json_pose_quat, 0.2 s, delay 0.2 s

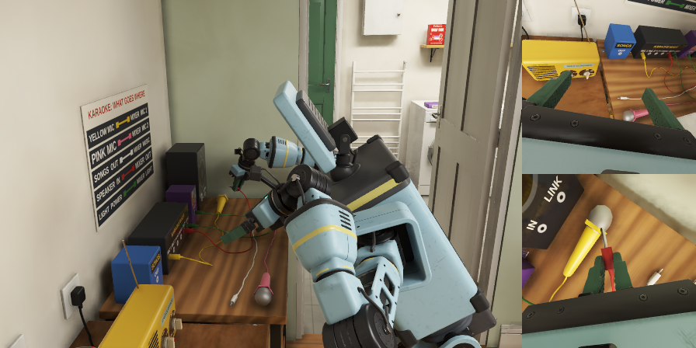R 524 -627 94, 35 -29 -89, -67 -75 -2, 15. L 400 274 310, 73 -34 -59, -36 -93 9, 110. Base. Camera 279 1220 725, 7 -95 -29, -100 -7 -1
{"right": {"position": [0.524, -0.627, 0.094], "rotation": [0.076, 0.908, -0.348, 0.222], "gripper": 0.015}, "left": {"position": [0.400, 0.274, 0.310], "rotation": [0.124, 0.880, -0.143, 0.436], "gripper": 0.110}, "base": [0.000, 0.000, 0.000]}

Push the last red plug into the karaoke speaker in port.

{"right": {"position": [0.553, -0.632, 0.093], "rotation": [0.041, 0.949, -0.202, 0.238], "gripper": 0.000}, "left": {"position": [0.401, 0.274, 0.310]}}
